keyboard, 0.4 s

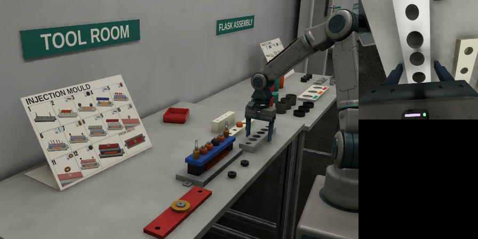R 315 544 1404, 0 100 -1, -85 0 53, 78. Base. Camera 566, 0 32 95, 100 0 0

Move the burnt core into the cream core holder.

> a2 r23 s2
